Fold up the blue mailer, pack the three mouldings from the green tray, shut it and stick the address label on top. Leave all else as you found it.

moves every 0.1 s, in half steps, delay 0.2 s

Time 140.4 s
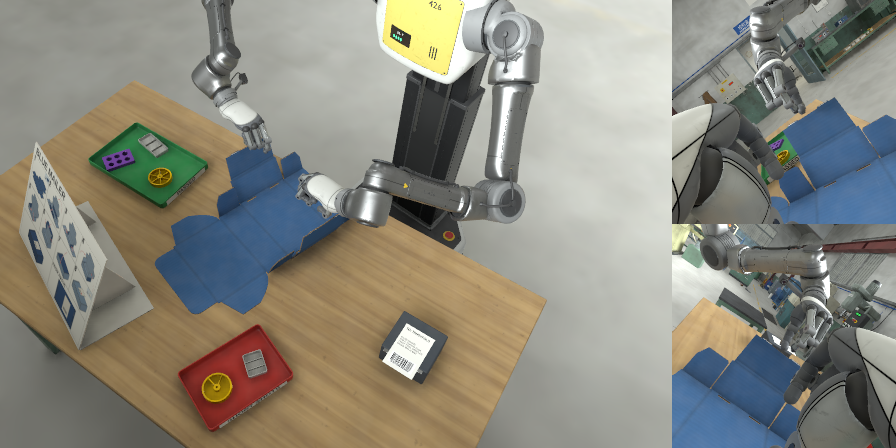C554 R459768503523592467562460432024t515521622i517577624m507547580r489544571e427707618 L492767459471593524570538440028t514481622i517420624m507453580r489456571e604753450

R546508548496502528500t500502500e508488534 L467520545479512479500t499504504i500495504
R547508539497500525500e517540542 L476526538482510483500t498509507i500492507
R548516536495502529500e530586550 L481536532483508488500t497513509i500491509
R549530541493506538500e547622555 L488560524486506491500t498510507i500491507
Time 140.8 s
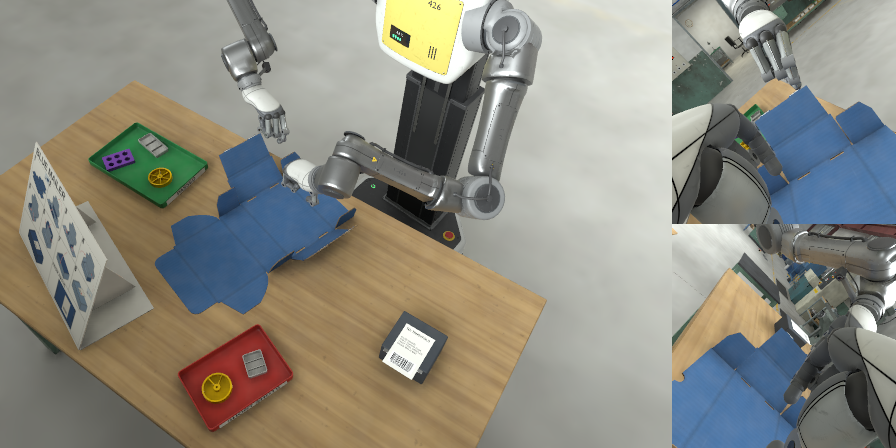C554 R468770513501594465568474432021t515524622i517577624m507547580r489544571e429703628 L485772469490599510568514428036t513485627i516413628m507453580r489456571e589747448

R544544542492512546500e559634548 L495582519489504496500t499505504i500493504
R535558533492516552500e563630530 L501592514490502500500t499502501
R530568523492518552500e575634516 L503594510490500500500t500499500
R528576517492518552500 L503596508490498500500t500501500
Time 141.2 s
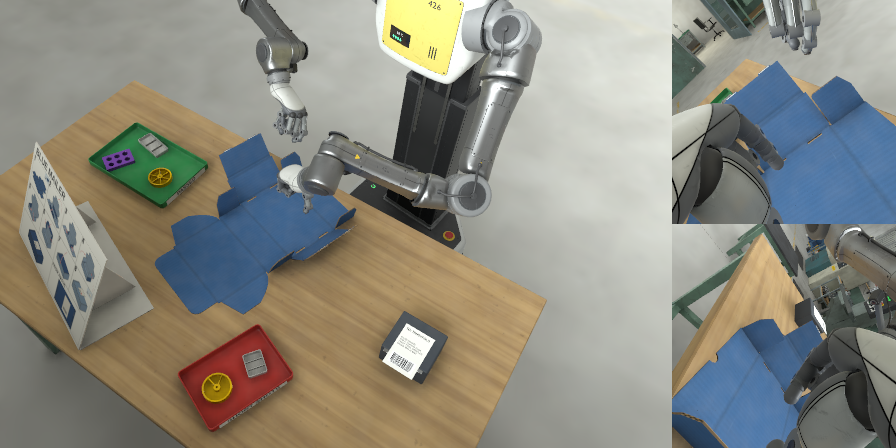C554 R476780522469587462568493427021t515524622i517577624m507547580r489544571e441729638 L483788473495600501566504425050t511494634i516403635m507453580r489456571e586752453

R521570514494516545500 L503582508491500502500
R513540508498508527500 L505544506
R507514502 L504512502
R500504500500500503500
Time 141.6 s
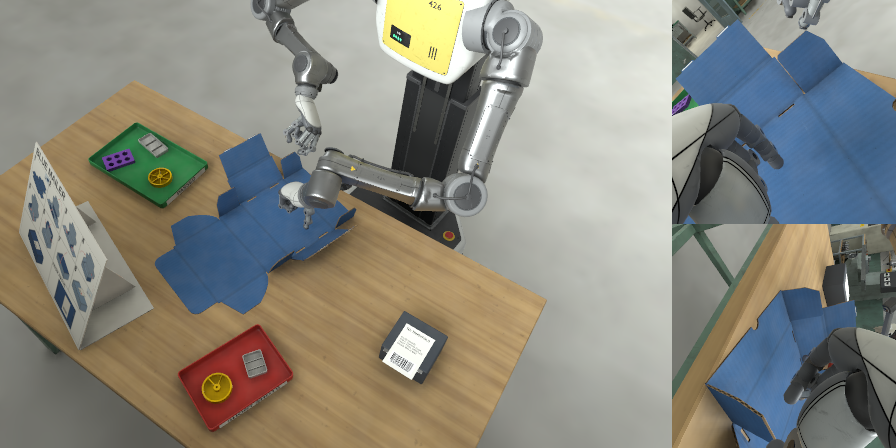C554 R479792525441572463560508420021t515524622i517577624m507547580r489544571e458752641 L483805474495600495566500425051t511495634i516403635m507453580r489456571e587757458

R500500500
hold
hold
hold
R504498499
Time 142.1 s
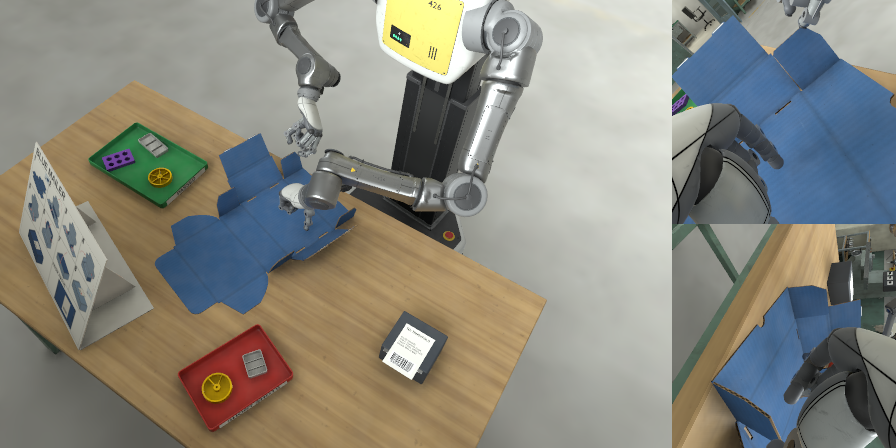C554 R478792525440571463560509420021t515524622i517577624m507547580r489544571e459753641 L483805474495600495566500425051t511495634i516403635m507453580r489456571e587758458

hold
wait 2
Lt500503500i500496499m500500502
Lt498515499i502482495m499492518r499499508
Lt496529493i505468487m498462539r498485535
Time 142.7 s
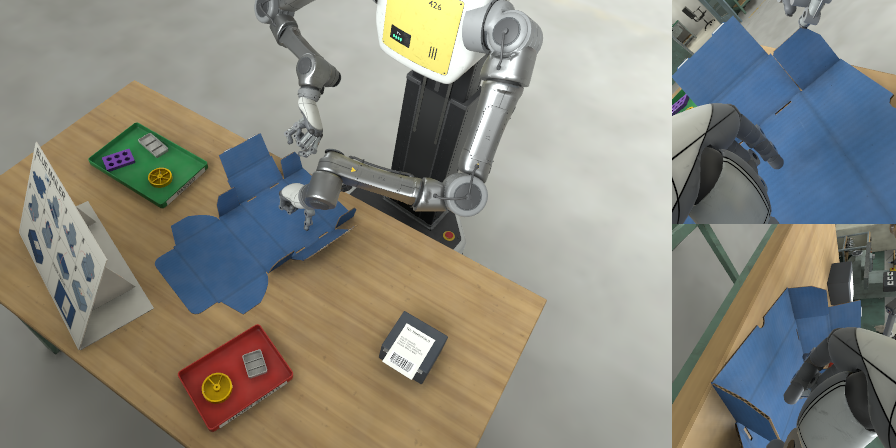C554 R479792525440571463560509420021t515524622i517577624m507547580r489544571e459753641 L483805474495600495566500425052t511495634i516402635m507453581r489456571e587758458

Lt496534487i508463481m498422535r496442549
Lt497530483m497419516r499407529
Li504484488m502445497r501420506
Lm502477493r503457490
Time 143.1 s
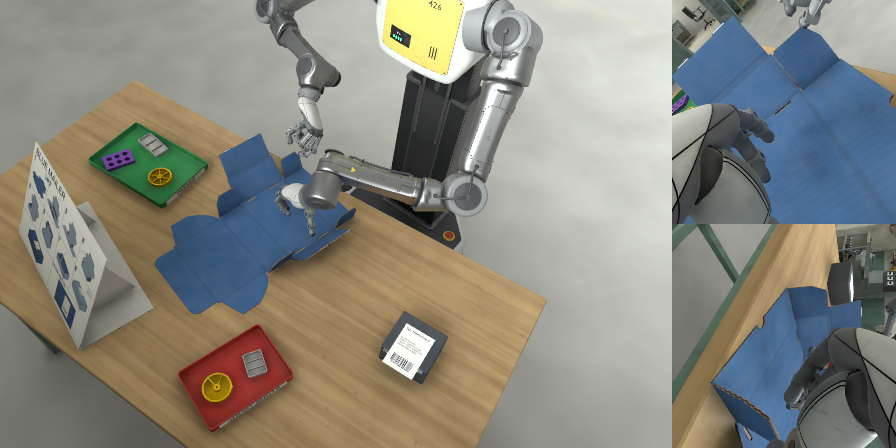C554 R479792525440571463560509420021t515524622i517577624m507547580r489544571e459753641 L483805474495600495566500425104t506530624i523364618m504385623r486406622e587758458

Lt500504496m503488494r502484491
Lr501492495
Lt500501498
Ri500499500 Li500502502m500501501r500499500
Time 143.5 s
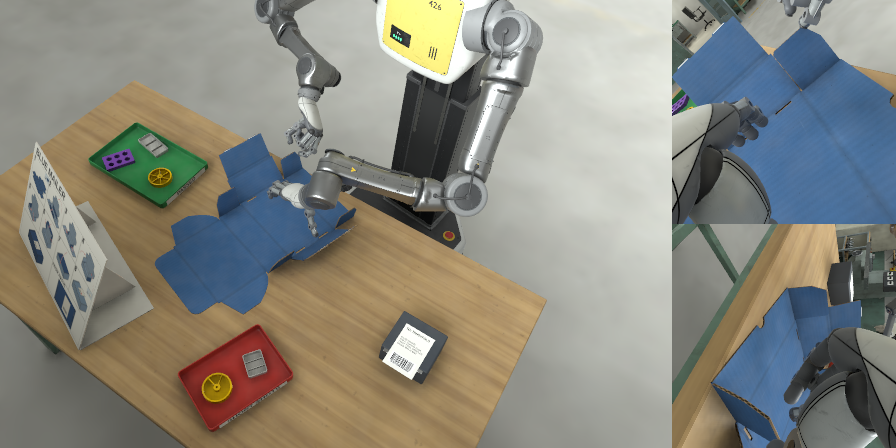C554 R479792525440571463560509420021t515524622i517577624m507547580r489544571e459753641 L483805474495600495566500425104t506538616i525357612m506358613r489359610e587758458

R498508494t500504500i500496500 L503512500t500499500i500506505m500505505r500505505
R490520487500502500500t501505500i501495500 L504530499t501494504i500509508m500509508r500508508
R485526481 L505536496500502500500t501492508i500511509m500511509r500511510
R485526481500502500500t500503499i500496499r500500499 L505530496t501489509i500511509m500511509r500511509
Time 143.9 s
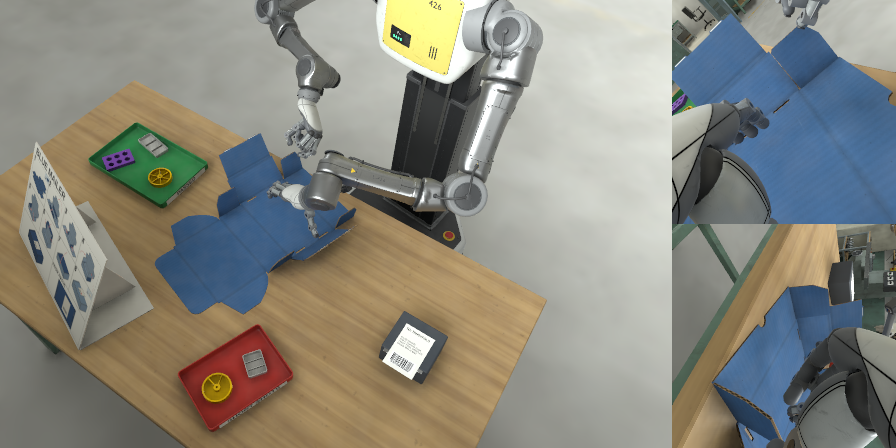C554 R477795523440571464559509420017t516527622i517573624m507547580r489544571e459754640 L483809474495600495566500425104t506537616i524362617m507362617r489361613e587759459

R490518487t500500501i499500500r500499500 L506520498t501488508i500511509m500511509r500511509
Rt500501500r500499500 Lt501488506i500511509m500511509r500511508
Ri500501500r500500501 Lt501489505i500509506m500513509r500505504
Ri500499500 Lm500509504r500506503
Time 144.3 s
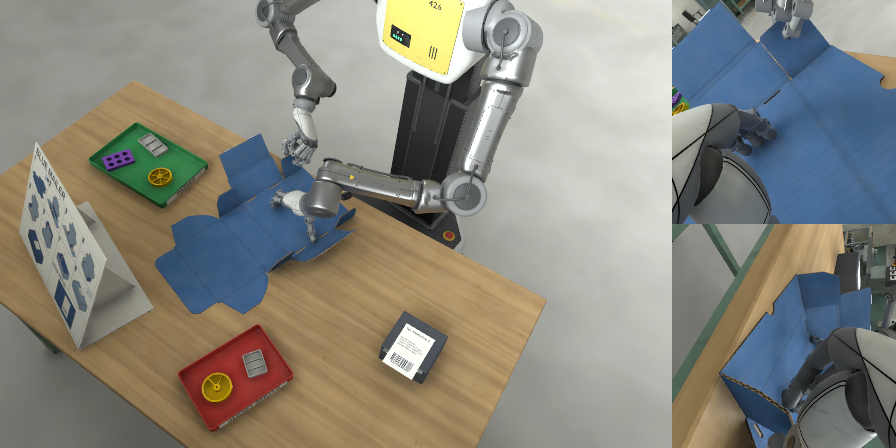C554 R475799520440572464558509419014t516529622i518572624m507547580r489543571e459755638 L483812473493600496565502424104t507527624i524372626m506370626r489375624e587759459

Rt501504500i501496500 Li501508503m500511504r500504502
Rt501505500i501495500 Lt501493503i501505502m500509503
Ri501495500 Lt499492504i500511505m500511504
Rt501505500i500495500 Lt499483506i500517506m500514504
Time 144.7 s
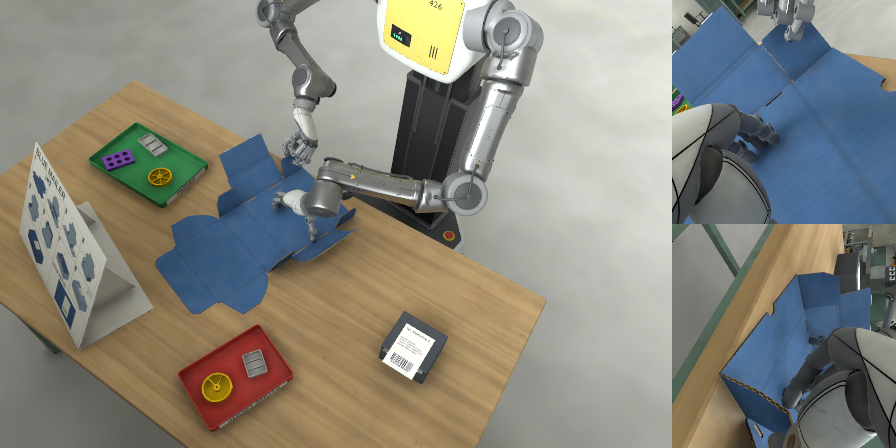C554 R475799521440572464559509419009t517532622i518569624m507547580r489543572e459755638 L483811474493600496565502424104t507524626i525376629m507371628r489381628e587759459

Rt501505500i500495500 Lt499476507i500520506m500516504
Ri500495500 Lt499476507
Rt501505500i501495500 Lt499478506
Rt501505500i501495500 Lt499481505
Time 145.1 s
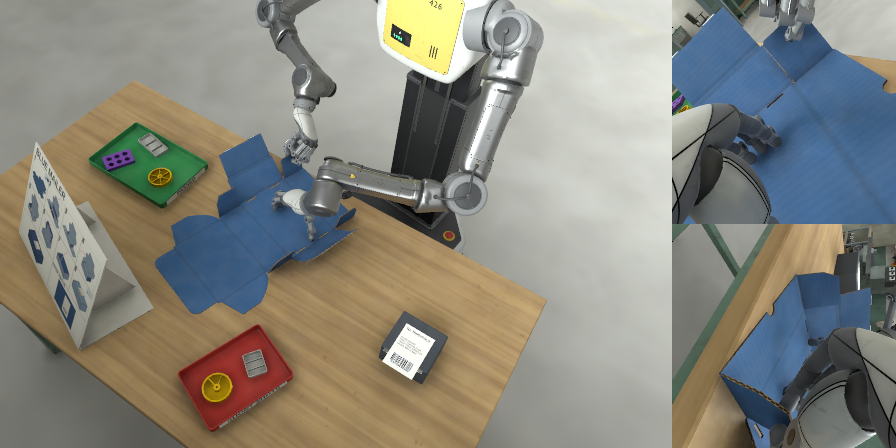C554 R475799521440571464559509419001t518538622i519563624m507547580r489543572e459755638 L483811474493600496565502424104t508519629i525381631m507379630r489381628e587759459

Ri501495500 Lt498482505
Rt501505500i500495500 Lt498482505
Rt500504498i500496497r500500499 Lt498482504
Rt501511495i502490493m500500497r500500497 Lt498482504
Rt502516492i504484490 Lt498482504
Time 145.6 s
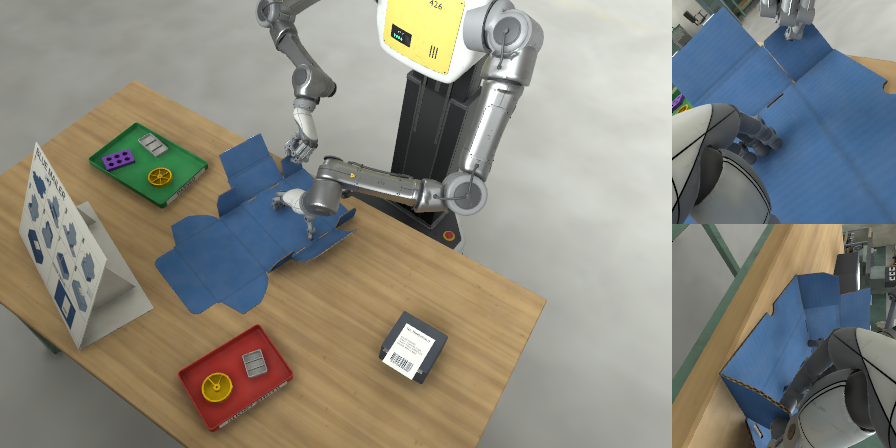C554 R475799521440572464559509419000t518542623i519559625m507547580r489543572e459755638 L483810474493600496565501424104t508517630i525382631m507380630r489381628e587759459

Rt501516493m500500496r500500497 Lt499479503m500510503
Rt501516493m500500497r500500497 Lt499479503
Rt501516493m500500497r500500497 Lt499480503
Rt501515493i503484490m500500497r500500497 Lt499480503
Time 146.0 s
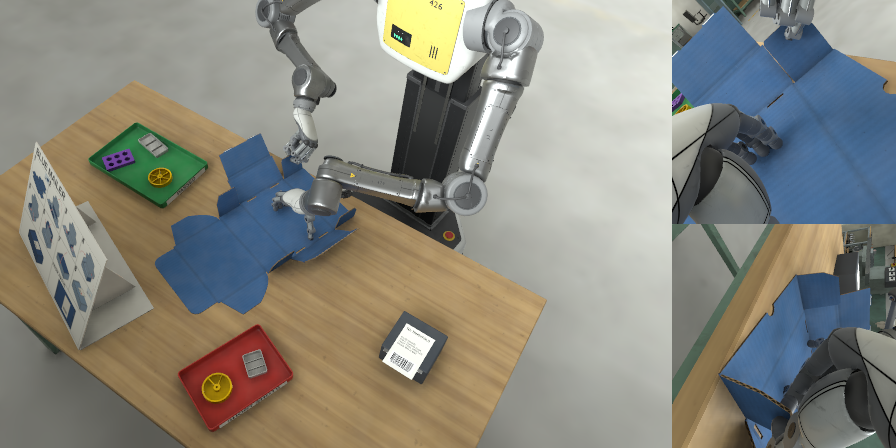C554 R475799520440572464559508419000t519544622i519559623m507547576r489543568e459755638 L483810474494600496565501424104t508515630i525383631m507380631r489381628e587759459

R498498497504502499500t501515493m500500497r500500497 Lt499480503i499514504
R493494488514504489500t501515493m500500497r500501497 Lt499481503
R488490481525504481500t501515493i502483490m500500497r500501497 Lt499483503i500513504
R483490478532504476500t501515493m500500497r500501497 Lt499485502i500511503m500507502
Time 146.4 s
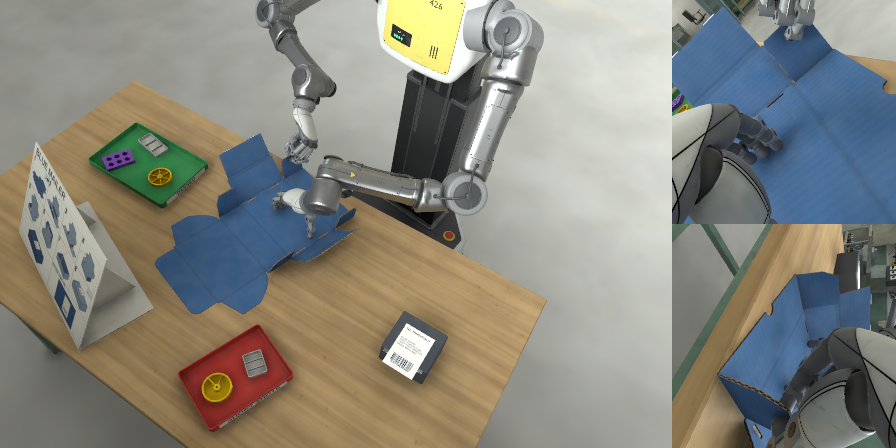C554 R475798519442575467558509419000t519544622i521559624m507547572r489544564e456754635 L483810473494600495565501424104t509511631i524384632m506382631r489381628e587759459

R481492479532504476500t501515493m500501497 Lt499487502i500510503m500506502
R480492477531502474500t501515494r500501498 Lt499490502i500508503
R477494477531502474500t501515494m500501498r500502499 Lt499493501i500507502m500505502
R476496478528502474500t501515494m500501499 Lt499495501i500506502m500504502
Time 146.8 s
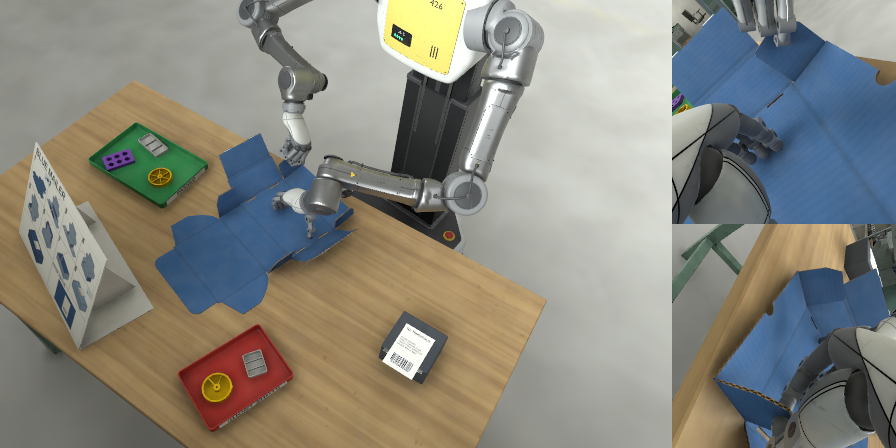C554 R473797516457589486559516421000t519544621i521559623m507548569r489545561e444745620 L483810473494600495565501424104t509511631i524384633m506382631r489381628e587759459

R476500478527502472500t501515494 Lt499497500i500504501m500503501
R476502478528500471500t501515494 Lt499500499i500502500m500502501
R476506478528500471500t501515494 Lt499502499i501501500
R475508477527502472500t501515494 Lt499502499
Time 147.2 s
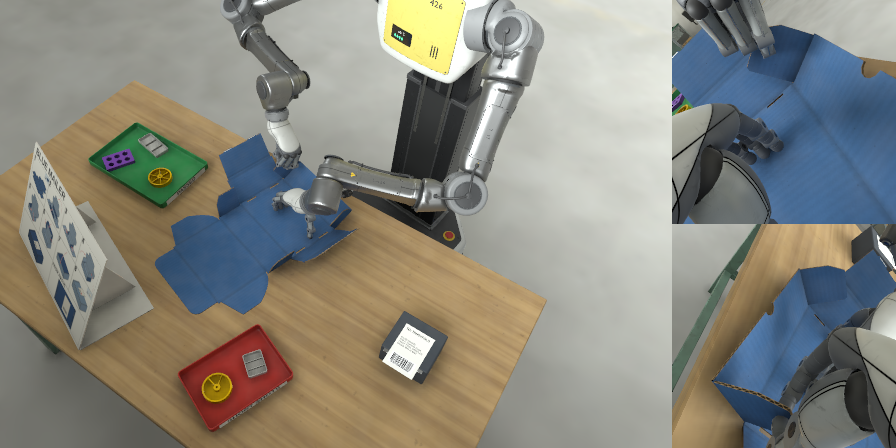C554 R469796512476597505562519424000t519544621i521559623m507549568r489547560e435735609 L483810473493600495565501424104t509511631i524384633m506382632r489381628e587759459

R473512475525502473500t501515494 Lt499496501i500504502m500503502
R472518476522500476500t502515494 Lt499489503i500508503m500505502
R472522476518500481500t502515494 Lt499483503i500511503m500507502
R473528478513500488500t502515494 Lt499486502i500509502m500506501
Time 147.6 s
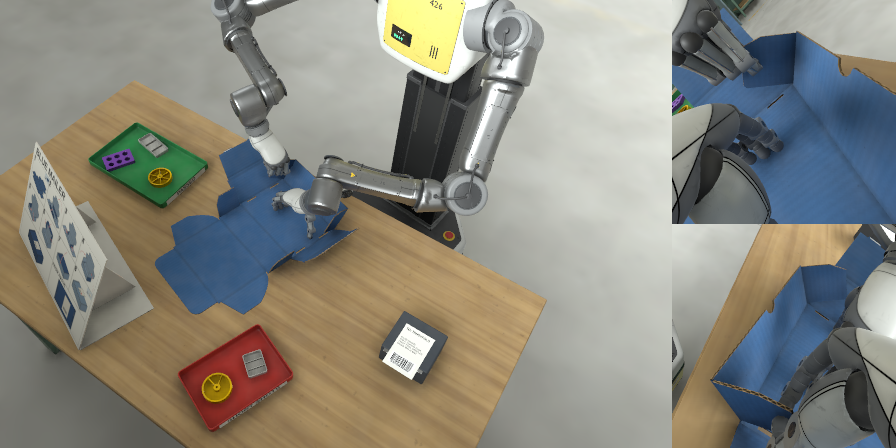C554 R464798508496597523566520427000t519544621i521558623m507549568r489547560e432730597 L483810474493600496565501424104t509512630i524385633m506382632r489381628e587759459

R475532481510500493500t502515494 Lt499492501i500506501m500504501
R479536483506500495500t502515493 Lt499497500i500504501m500503501
R483534488505500496500t501510496i501490495 Lt499501499i500502501m500503501
R491522494t500503499i500498499 Lt499501499
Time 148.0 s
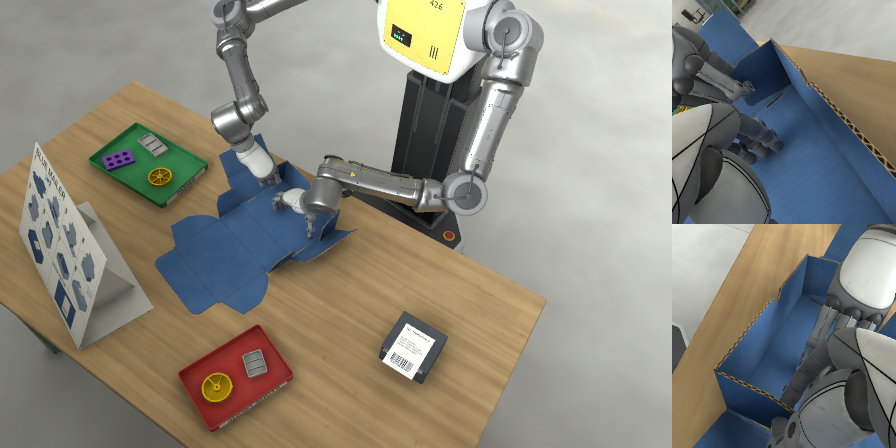C554 R460804503504595530568520429000t519543622i521558623m507549568r489547560e434732589 L483810473494600495565500424104t509510631i524384632m506382631r489381628e587759459

Rt500500499i500501500 Lt499500499i500503501
R500504503501500502500t500500499 Lt499497500i500504501
Rt500499500i500502501 Lt499494501i500505501m500504501
R500502500i500502500 Lt499488503i500508503m500505502
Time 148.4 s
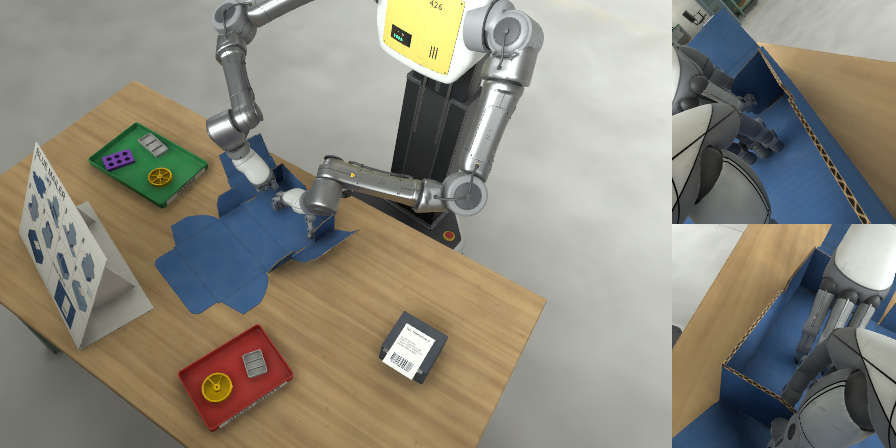C554 R459806503505595531568520429000t518542621i521559623m507549568r489547560e434733587 L483810474493600496565501424104t509512630i524385633m506382631r489381628e587759459

Rt500497500i500504500 Lt499483503i500511503m500507502
Ri499504500m500499502r500499502 Lt499485503
Rt499497501m500499506r500498505 Lt499488502i500508502m500506502
Ri498501501m500498508r500497507 Lt499494501i500506502m500504502
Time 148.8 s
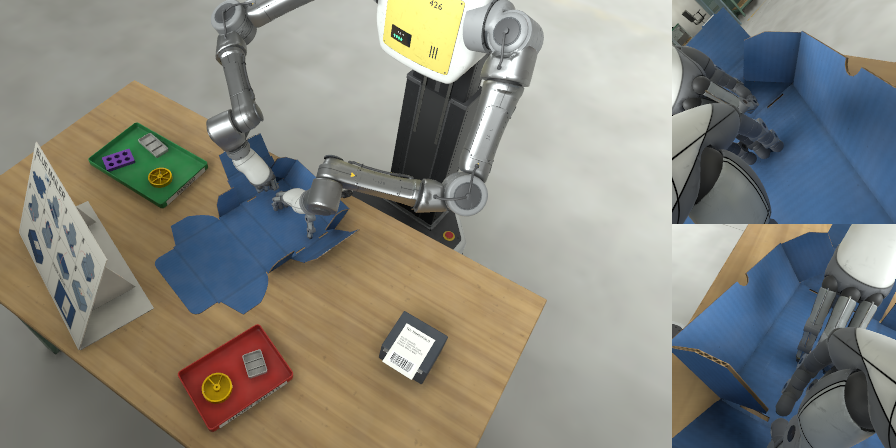C554 R458806503504595531567520429000t518540621i521563623m507548568r489546561e434733587 L483810473494600495565501424104t509511631i524385633m506382632r489381628e587759459

Rt499496501i498503501m500499508r500498507 Lt499497500i500503501m500503501
Rm500500506r500499505 Lt499500499i501502500m500502501
Ri499503500m500500502r500500504 Lt499503499i501501500
Rm500500502 Lt499502499
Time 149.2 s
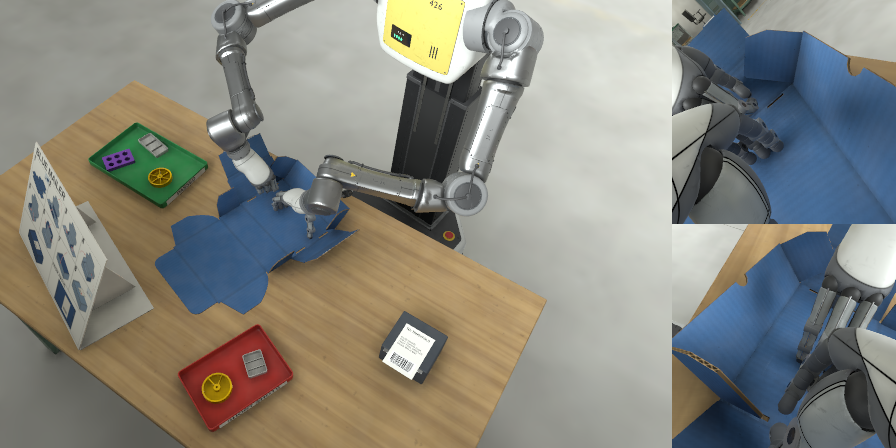C554 R458806503504595531568520429004t517536622i519566624m507547577r489543569e434733587 L483810473494600495565501424104t509511631i524385633m506382632r489381628e587759459

Rt500498500i500502500m500500502 Lt499498500i500503501m500502501
R500498500t500496500i500503500 Lt499491502i500506502m500504502
Lt499486503i500509503m500505502
Lt499484503i500510503m500506502
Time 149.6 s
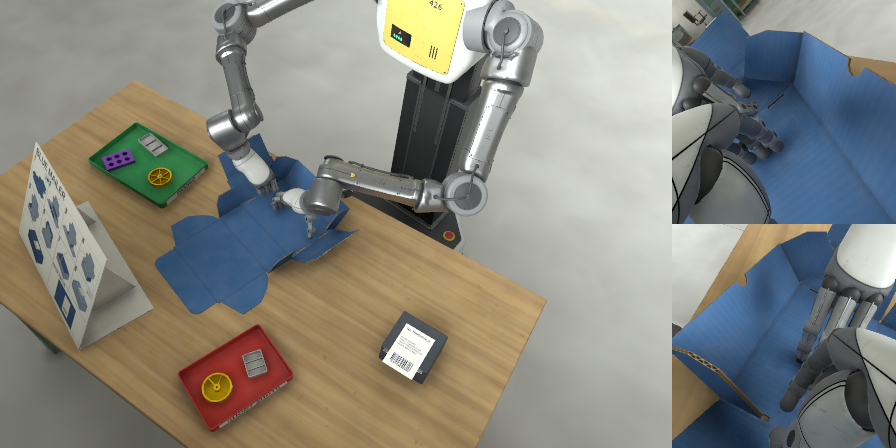C554 R458806503504595531567520429008t517534622i518568624m507547580r489544571e434733587 L483810474493600496565501424104t509512630i524385632m506383632r489381628e587759459

Rt500498500i500501500 Lt499486502i500509502
R502500499t499497500i499503500 Lt499491501i500507502m500505501
Lt499496500i500504501m500504501
Lt499499499i500503501m500503501
R495490496498500501500t500498500i500501500 Lt499500499i500502501
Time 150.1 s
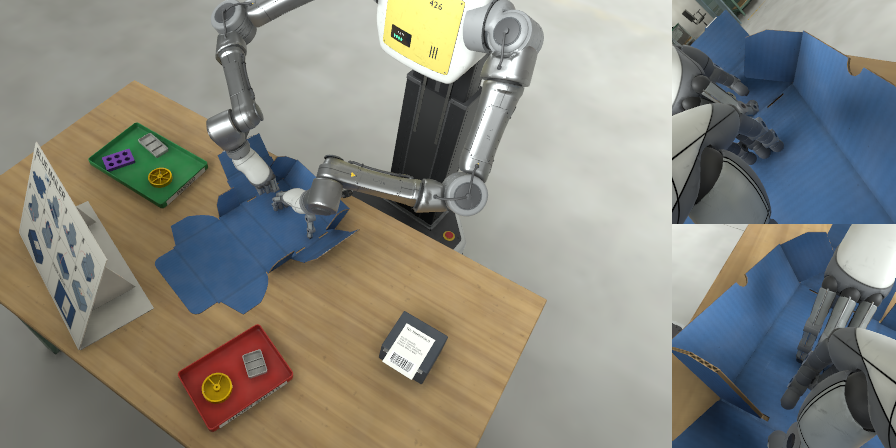C554 R458806503504595531568520429013t516530622i518571624m507547580r489544571e434732587 L483810473494600495565501424104t509511631i524385633m506382632r489381628e587759459

R481464485494500502500t499496500i499504500 Lt499499500
R465442471491500504500 Lt499494501i500505501m500504501
R455440464488502507500i500503500 Lt499488502i500508502m500506501
R449452459486502508500 Lt499489502
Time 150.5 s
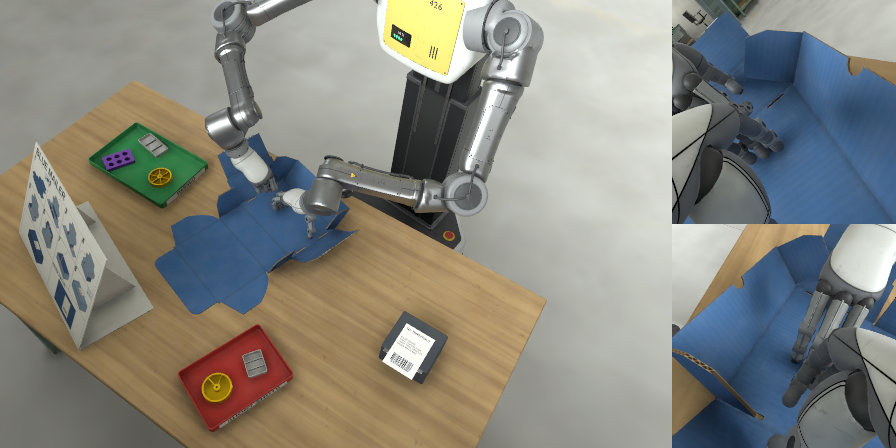C554 R455801501503596528567519428018t516527622i517575624m507547580r489544571e433729587 L483810473494600496565501424104t509511630i524385633m506382632r489381628e587759459

R440468455484500509500t500499500 Lt499490502
R436482453483500511500 Lt499491502i500507503m500505502
R432488451482500513500 Lt499492501i500507502
R443492458484500512500 Lt499493501i500506502
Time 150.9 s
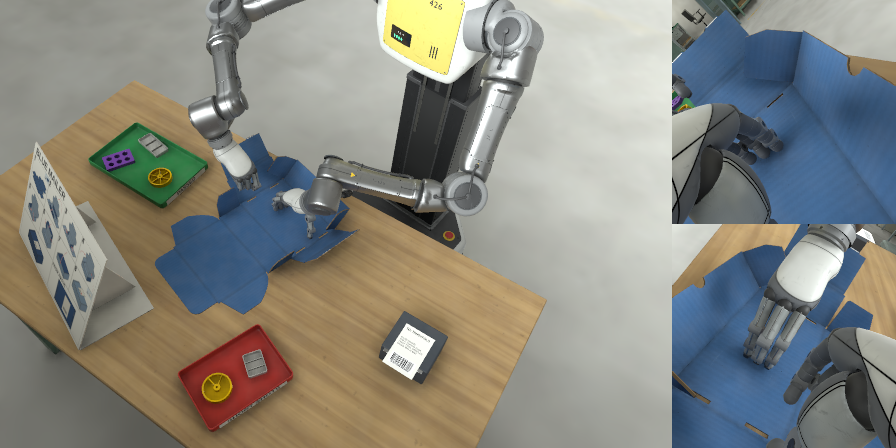C554 R443792491497598518566515426020t515525622i517576624m507547580r489544571e432725584 L483810473494600495565501424104t509511631i524385632m506382631r489381628e587759459

R469496476490500507500 Lt499497500i500504501m500503501
Lt499500499i500502500m500502501
Lt499502499i501501500
Lt499501499
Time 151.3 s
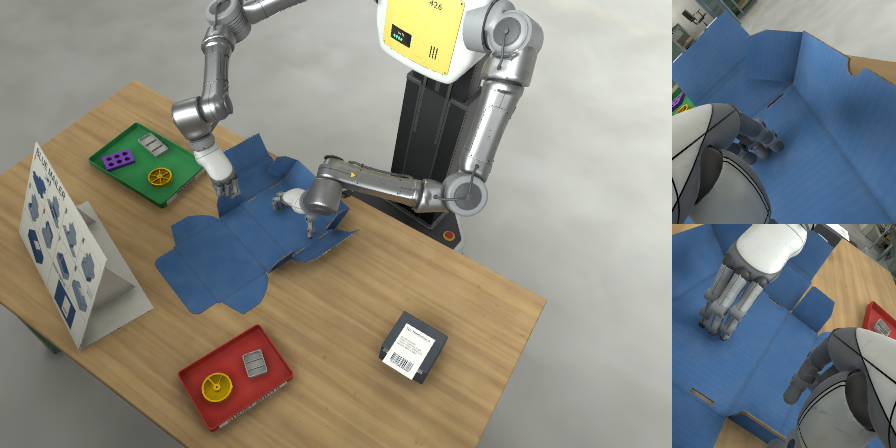C554 R433790483491599509565513425021t515525622i517576624m507547580r489544571e432725581 L483810473494600495565501424104t509511631i524385633m506382632r489381628e587759459

Lt499496501i500504501m500503501
Lt499488503i500508503m500505502
R499502498 Lt499481503i500512503m500507502
Lt499482503i500511503
Lt499487502i500509502m500506501
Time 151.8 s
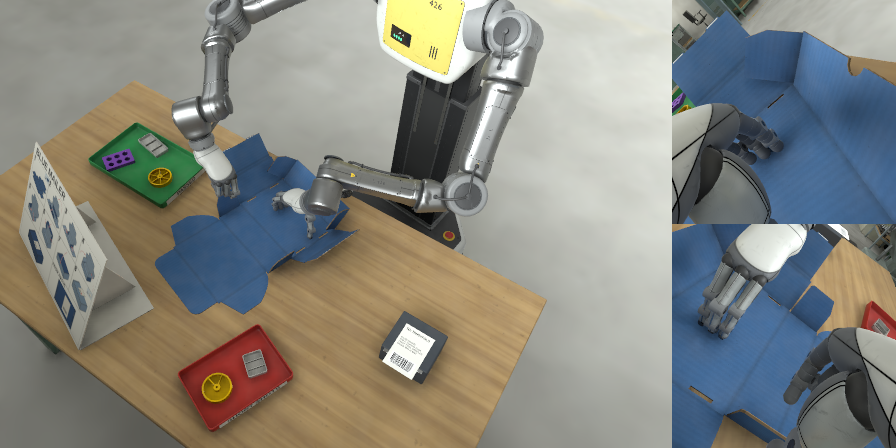C554 R433790484491599509565513425021t515525622i517576624m507547580r489544571e432725581 L483810474493600496565501424104t509511631i524385633m506383632r489381628e587759459

Lt499493501i500506502m500504501
Lt499498500i500503501m500503501
R502500499t500501500i500499500 Lt499502499i500501501m500501501
R502512499t501504500i500495500 Lt499504498i501500500
R500528497t500503499i500497499e506508491 Lt499505498i501499500
R499538498t500501500i500499500
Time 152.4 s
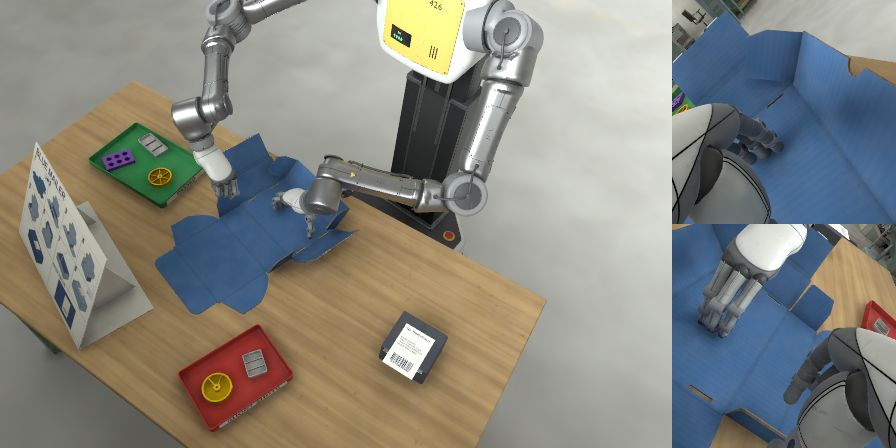C554 R433791483491599509565513425020t515525622i517576624m507547580r489544571e432726581 L483810473494600496565501424104t509510631i524385633m506383632r489381628e587759459

R499538498t500502500i500498500 Lt499499500i501501500m500501501
R502528499t500505499i501495498m500500499r500500499 Lt499492502i500505501m500503501
Rt500500501i500499500m499500500r500499500 Lt499485503i500509502m500505501
Rt500501500i500499500r500500501 Lt499483504i500510503m500506502
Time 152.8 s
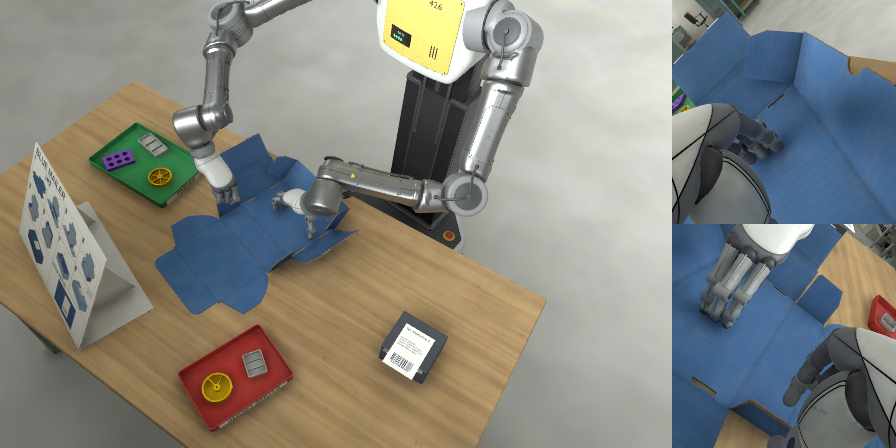C554 R432799483491599509565513425016t516528622i518573624m507547580r489544571e434729579 L483810473493600496565502424104t508514629i524385633m507383632r489381628e587759459

Ri500501501m500500501r500500501 Lt499485503
Rt500504500i500497501 Lt499487502i500509503m500506502
Rt501505500i501495500 Lt499491502i500507502m500505502
Rt501505500 Lt499495500i500504501m500503501
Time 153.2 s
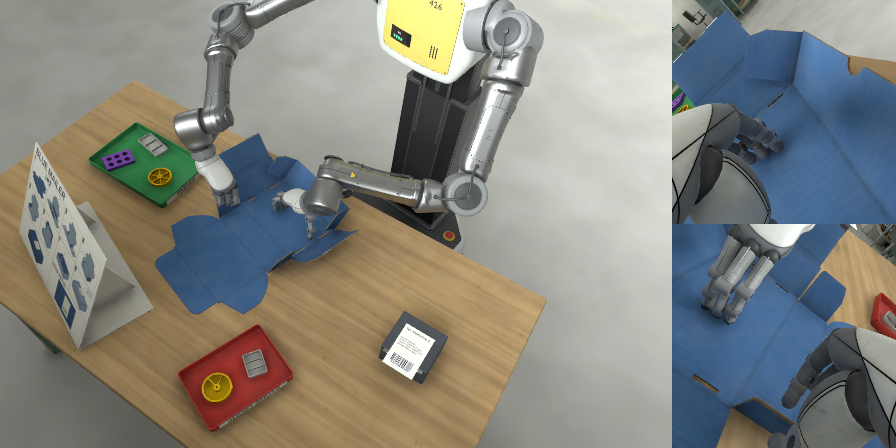C554 R433799483491599509565513425013t516530622i518571624m507547580r489543572e434729579 L483810473493600496565501424104t509512631i524385633m507382632r489381628e587759459

Rt501505500i501494500 Lt499498499i500503500
Rt501505500i500495500 Lt499501499i500501500m500502501
Rt501505500i500495500 Lt499499500i500502501
Rt501505500i500495500 Lt499493502i500505502m500504502
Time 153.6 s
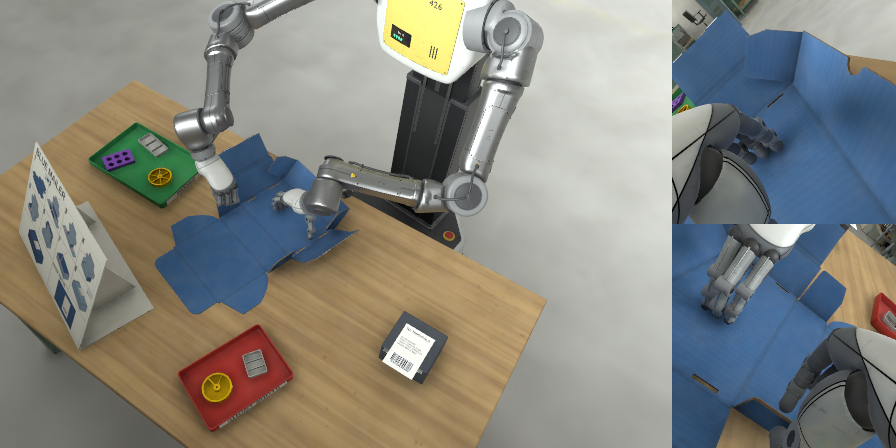C554 R433799483491599509565513425003t517536622i519564624m507547580r489543572e434729579 L483810473493600496565501424104t509513630i524384632m506382631r489381628e587759459

Rt501505500i501495500 Lt499484503i500510503m500506502
Rt501505500i501495500 Lt499482503i500511503m500507502
Rt501505500i501495499 Lt499486502i500509502m500506501
Rt500504498i500495497m500500499r500500499 Lt499491501i500507502m500505501
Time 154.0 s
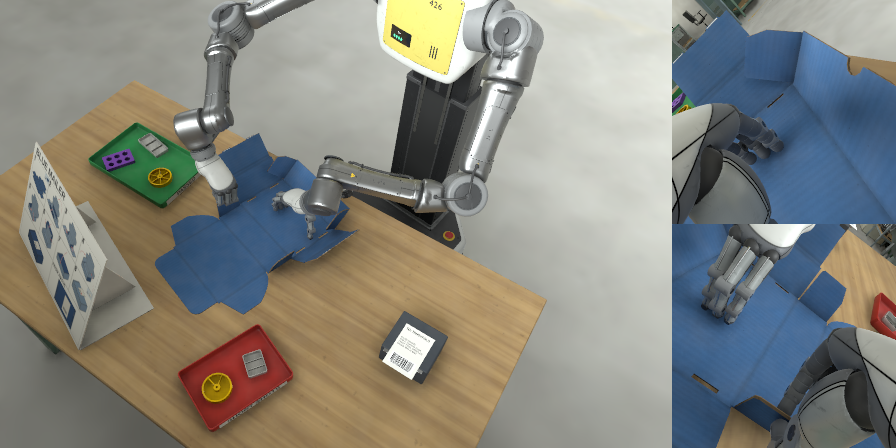C554 R432799483491599509565513425000t518542623i519559624m507547580r489543572e434729579 L483810473494600496565501424104t509512631i524385633m506382632r489381628e587759459

Rt501510495i502489493m500500497r500500497 Lt499496500i500504501m500504501
Rt502516492i504484490m500500496 Lt499498499i500503501m500503501
Rt502516492r500500497 Lt499499499
Rt502517492i504483490m500500497r500500497 Lt499497500i500504501
Rt502516493m500500497r500500497 Lt499491502i500507502m500505502
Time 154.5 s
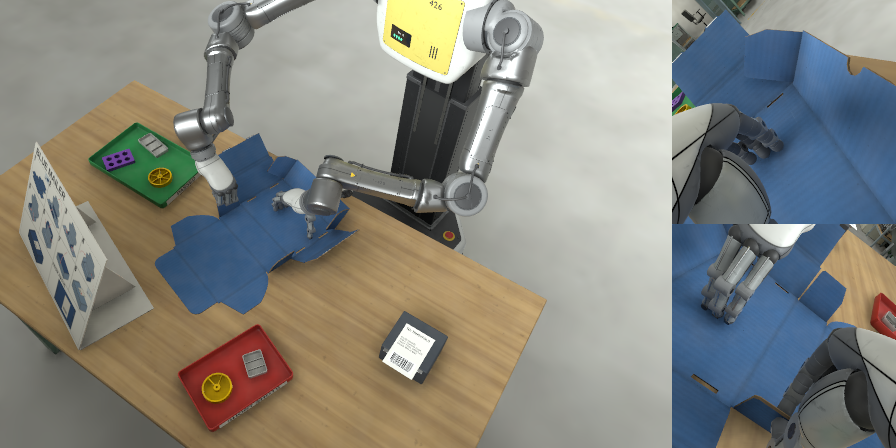C554 R433799483491599509565513425000t518543622i519558624m507547577r489543569e434729579 L483810473494600496565501424104t509511630i524384632m506382631r489381628e587759459

R500500503t502516493m500500497r500500497 Lt499483503i500512503m500507502
R505496506496502511500t502516493m500500497r500501497 Lt499481503m500508502
R516492511487502525500t502516493m500500497r500501497 Lt499483503i500511503m500507502
R522490516483502533500t502516493m500500497r500501497 Lt499486502i500510503m500506502
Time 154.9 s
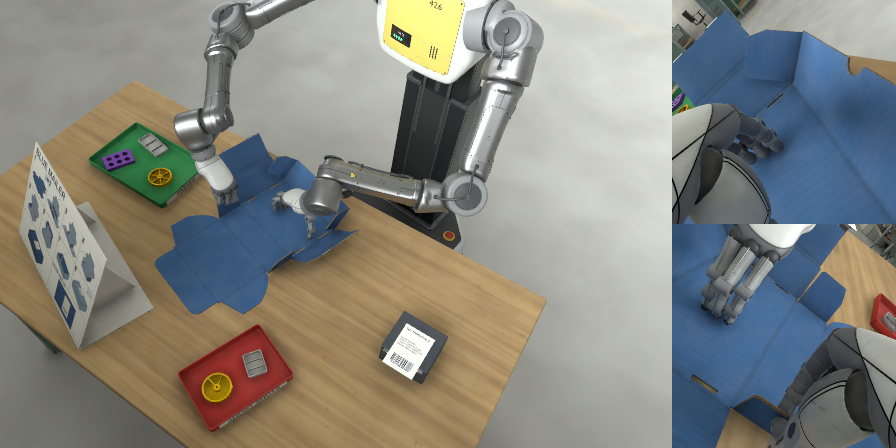C554 R433799483490599508565513425000t518543622i519558624m507547574r489543565e434729581 L483810473494600495565501424104t509511631i524385632m507382632r489381628e587759459

R526492518481502535500t502516493m500500497r500501497 Lt499490501i500507502
R526494518480502533500t502516492m500501497 Lt499493501i500506502m500504501
R526496518479500531500t502516492r500501498 Lt499496500i500504501m500503501
R529498518477500530500t501516492r500502499 Lt499499500i500503501m499502501
